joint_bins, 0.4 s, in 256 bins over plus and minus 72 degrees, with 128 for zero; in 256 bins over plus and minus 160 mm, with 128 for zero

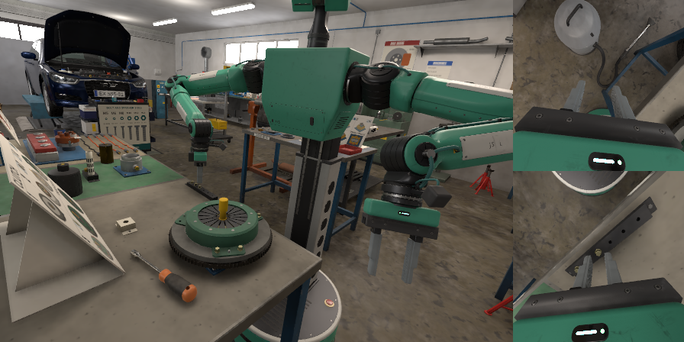R joints 61 68 -100 134 -125 72 -71, 336 -287 56, 0 0 -100, 60 80 0, 22. L joints 50 80 -66 120 57 -72 -110, 499 455 153, 30 15 -94, 43 -90 -1, 46. Torso joints 732. Base. Camera 948 489 445, -74 -59 -33, -64 76 9

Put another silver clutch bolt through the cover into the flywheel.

124 126 126 124 124 125 127 51 128 128 128 128 128 128 128 107 128 128 128 128
